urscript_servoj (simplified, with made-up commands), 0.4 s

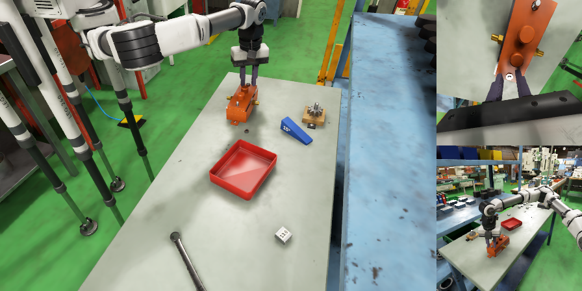R joints 45 106 -89 111 -75 86 129, 692 89 67, -1 0 -100, -90 -44 1, 26. Torso joints 581. Base. Camera 820 -701 536, -21 69 -69, 96 26 -4
servoj([0.7899, 1.8477, -1.5546, 1.9293, -1.3020, 1.4945, 2.2492])
rq_move(194)
set_torso([0.581])
set_base([0.000, 0.000, 0.0000])

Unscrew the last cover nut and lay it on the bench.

servoj([0.7907, 1.8475, -1.5546, 1.9302, -1.3023, 1.4943, 2.2494])
rq_move(233)
set_base([0.000, 0.000, -0.0001])
